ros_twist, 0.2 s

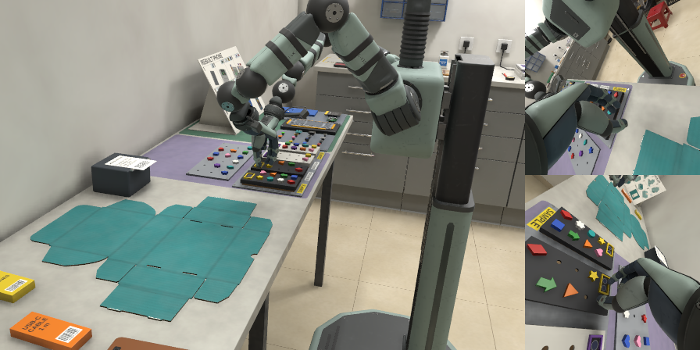R 438 44 47, -1 1 -100, 39 92 0, 15, tips 13 20 105, 12 59 106, 6 36 62, -8 34 55. L 373 286 115, -1 0 -100, 51 86 0, 21, tips 12 -23 105, 20 -56 105, 5 -56 106, -8 -34 55. Base. Camera 48 1477 557, 25 -90 -36, -96 -28 4

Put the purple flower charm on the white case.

right_twist: {linear: {x: 0.220, y: 0.048, z: -0.010}, angular: {x: -0.01, y: 0.00, z: 0.60}}
right_gripper: {position: 0.015}
right_thumb: {thumb_x: 0.000, thumb_y: 0.000, thumb_z: 0.000}
right_index: {index_x: 0.000, index_y: 0.000, index_z: 0.000}
right_middle: {middle_x: 0.000, middle_y: 0.000, middle_z: 0.000}
right_ring: {ring_x: 0.000, ring_y: 0.000, ring_z: 0.000}
left_twist: {linear: {x: 0.000, y: 0.000, z: 0.000}, angular: {x: 0.00, y: 0.00, z: 0.00}}
left_gripper: {position: 0.021}
left_thumb: {thumb_x: 0.000, thumb_y: 0.000, thumb_z: 0.000}
left_index: {index_x: 0.000, index_y: 0.000, index_z: 0.000}
left_middle: {middle_x: 0.000, middle_y: 0.000, middle_z: 0.000}
left_ring: {ring_x: 0.000, ring_y: 0.000, ring_z: 0.000}
cmd_vel: {linear: {x: 0.000, y: 0.000}, angular: {z: 0.00}}
